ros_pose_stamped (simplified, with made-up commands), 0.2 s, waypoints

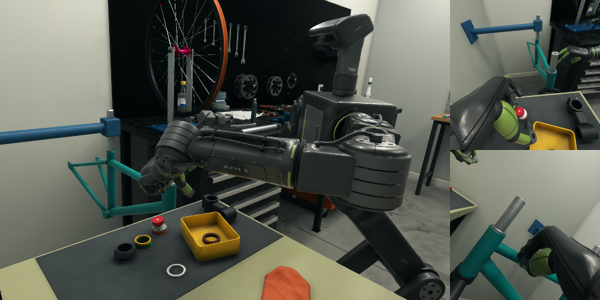R 526 -92 18, 63 36 -70, 61 33 72, 0, tips 14 41 124, 21 51 126, 4 50 125, -12 51 122, -28 53 109. L 483 240 118, -28 -45 -85, -82 57 -4, 31, tips 16 -15 107, 16 -79 108, 6 -44 74, -10 -40 66, -21 -39 59. Base. Camera 414 896 414, -6 -96 -28, -100 4 6
right_pose: {position: {x: 0.5258, y: -0.0922, z: 0.0180}, orientation: {x: 0.468, y: 0.793, z: 0.339, w: 0.194}}
right_gripper: {position: 0.0000}
right_thumb: {thumb_x: 0.0144, thumb_y: 0.0415, thumb_z: 0.1236}
right_index: {index_x: 0.0215, index_y: 0.0510, index_z: 0.1256}
right_middle: {middle_x: 0.0043, middle_y: 0.0500, middle_z: 0.1251}
right_ring: {ring_x: -0.0123, ring_y: 0.0511, ring_z: 0.1218}
right_little: {little_x: -0.0278, little_y: 0.0528, little_z: 0.1094}
left_pose: {position: {x: 0.4827, y: 0.2402, z: 0.1178}, orientation: {x: 0.440, y: -0.855, z: 0.143, w: 0.236}}
left_gripper: {position: 0.0311}
left_thumb: {thumb_x: 0.0158, thumb_y: -0.0150, thumb_z: 0.1072}
left_index: {index_x: 0.0157, index_y: -0.0786, index_z: 0.1079}
left_middle: {middle_x: 0.0063, middle_y: -0.0435, middle_z: 0.0740}
left_ring: {ring_x: -0.0096, ring_y: -0.0405, ring_z: 0.0663}
left_little: {little_x: -0.0213, little_y: -0.0395, little_z: 0.0593}
base: {forward: 0.0000, left: 0.0000, turn_left: 0.000}

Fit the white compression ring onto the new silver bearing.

right_pose: {position: {x: 0.5258, y: -0.0921, z: 0.0176}, orientation: {x: 0.469, y: 0.792, z: 0.339, w: 0.194}}
right_thumb: {thumb_x: 0.0146, thumb_y: 0.0436, thumb_z: 0.1230}
right_index: {index_x: 0.0207, index_y: 0.0481, index_z: 0.1246}
right_middle: {middle_x: 0.0044, middle_y: 0.0494, middle_z: 0.1247}
right_ring: {ring_x: -0.0123, ring_y: 0.0512, ring_z: 0.1218}
right_little: {little_x: -0.0276, little_y: 0.0535, little_z: 0.1094}
left_pose: {position: {x: 0.4735, y: 0.2924, z: 0.1080}, orientation: {x: 0.440, y: -0.855, z: 0.141, w: 0.237}}
left_gripper: {position: 0.0312}
left_index: {index_x: 0.0154, index_y: -0.0786, index_z: 0.1079}
left_middle: {middle_x: 0.0063, middle_y: -0.0435, middle_z: 0.0739}
left_ring: {ring_x: -0.0096, ring_y: -0.0405, ring_z: 0.0659}
left_little: {little_x: -0.0211, little_y: -0.0395, little_z: 0.0589}
base: {forward: -0.0002, left: -0.0001, turn_left: 0.000}
